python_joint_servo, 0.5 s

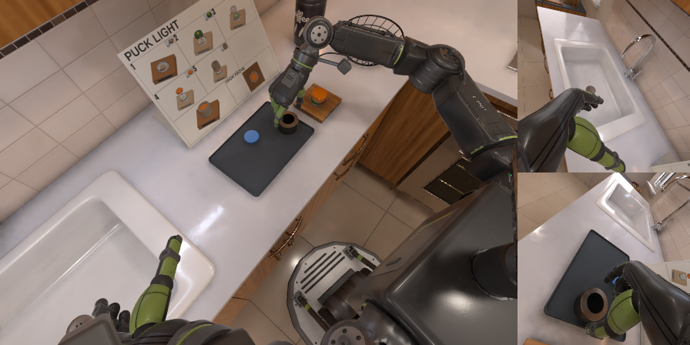R joints 92 28 -79 69 117 -80 -55, 534 -77 65, 0 0 -100, -10 100 0, 52, tips 15 1 124, 15 92 125, 7 44 74, -10 40 66, -21 39 59. L joints 41 130 13 124 -72 89 -36, 305 375 350, 80 -19 -57, 0 -95 32, 96, tips 15 12 123, 21 -106 124, 4 -106 125, -13 -107 122, -28 -104 102. Torso joints 346. Base. Camera 183 267 684, 38 -24 -90, -62 -78 -5
right.servo_j([1.601, 0.496, -1.379, 1.208, 2.050, -1.389, -0.956])
right.gripper.move(0.052)
right.move_thumb(0.015, 0.001, 0.124)
right.move_index(0.015, 0.092, 0.125)
right.move_middle(0.007, 0.044, 0.074)
right.move_ring(-0.010, 0.040, 0.066)
right.move_little(-0.021, 0.039, 0.059)
left.servo_j([0.716, 2.270, 0.228, 2.168, -1.262, 1.550, -0.628])
left.gripper.move(0.096)
left.move_thumb(0.015, 0.012, 0.123)
left.move_index(0.021, -0.106, 0.124)
left.move_middle(0.004, -0.106, 0.125)
left.move_ring(-0.013, -0.107, 0.122)
left.move_little(-0.028, -0.104, 0.102)
torso.move(0.346)
base.move(0.000, 0.000, 0.000)

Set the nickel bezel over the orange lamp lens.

right.servo_j([1.581, 0.499, -1.380, 1.214, 2.039, -1.375, -0.964])
right.move_ring(-0.010, 0.041, 0.066)
